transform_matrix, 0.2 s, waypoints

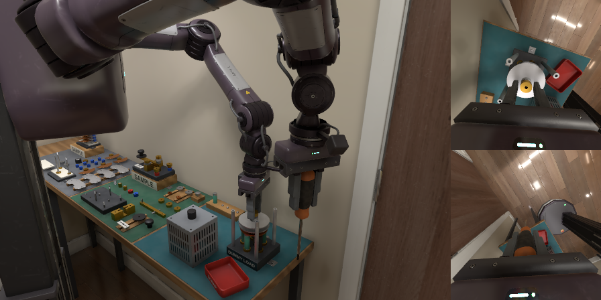R 431 -251 334, 0 0 -100, -100 -1 0, 29. L 456 27 145, 0 0 -100, -76 -66 0, 32. Base. Camera 116 -721 647, 30 88 -36, 94 -33 -1
right matrix: 0.013 -1.000 -0.001 0.431 -1.000 -0.013 0.005 -0.251 -0.005 0.001 -1.000 0.334; gripper: 0.029
left matrix: 0.655 -0.755 0.000 0.456 -0.755 -0.655 -0.001 0.027 0.001 0.001 -1.000 0.145; gripper: 0.032
base: 0.000 0.000 0.000

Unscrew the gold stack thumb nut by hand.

right matrix: 0.013 -1.000 -0.001 0.431 -1.000 -0.013 0.003 -0.250 -0.003 0.001 -1.000 0.334; gripper: 0.000
left matrix: 0.274 -0.962 -0.002 0.456 -0.962 -0.274 0.000 0.027 0.000 0.002 -1.000 0.145
